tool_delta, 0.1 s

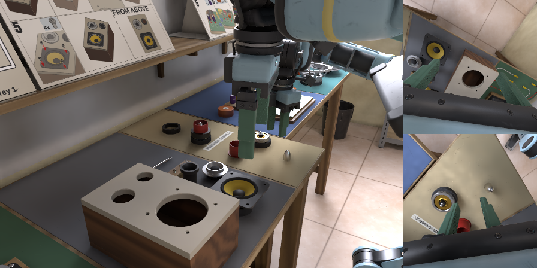R 202 393 843, -1 100 0, 47 0 -88, 40. L 76 216 456, 0 100 0, -32 0 -95, 110. Base. Camera 1250, -1 43 90, 100 2 0

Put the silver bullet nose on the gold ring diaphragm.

R501539514500500503500 L500500500 B500500500
